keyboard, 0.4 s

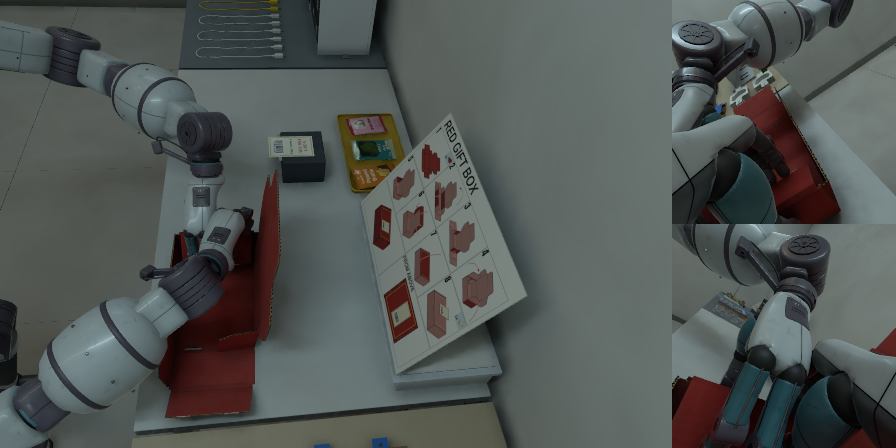R -149 868 648, 12 88 46, 24 -48 85, 33, tips 21 31 153, 30 83 154, 5 85 154. L -219 895 649, -1 100 0, -10 0 99, 53, tips 22 -21 153, 30 -94 155, 6 -95 154. Base. Camera 953, 6 77 63, 100 -8 0

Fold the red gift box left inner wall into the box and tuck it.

R> a6 r31 s41 k3 q3 j1 z31 thumb 0 -14 0 index 1 21 1 middle 0 13 0 L> x1
